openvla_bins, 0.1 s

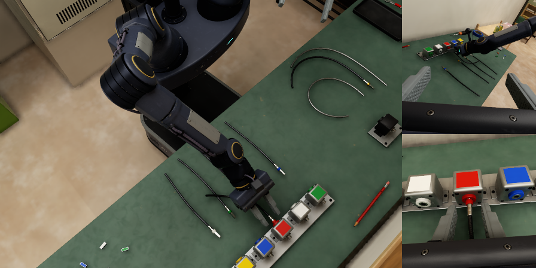R 187 223 959, 55 78 30, -74 62 -25, 35. L 269 -328 926, -30 94 -16, -95 -31 -9, 110. Camera 1859, -5 -43 -90

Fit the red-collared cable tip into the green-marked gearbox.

128 128 128 128 128 128 0 128 128 128 128 128 128 255
